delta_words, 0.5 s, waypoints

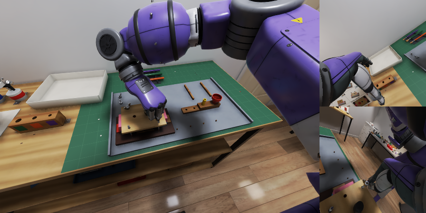R -11 295 221, 7 99 -8, 69 -11 -72, 0, tips 15 39 124, 16 52 126, 6 45 63, -10 43 56. L -433 96 202, 0 100 0, 24 0 -97, 96, tips 15 12 123, 21 -106 124, 4 -106 125, -13 -107 122. Base. Head -14 48. Camera 424, 0 74 67, 100 0 0

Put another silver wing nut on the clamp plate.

R left 1 down 4 near 1 tipaway 1 tipleft 1 open 1t502512496i502488495m500499501r500499501 L right 0 B500500500
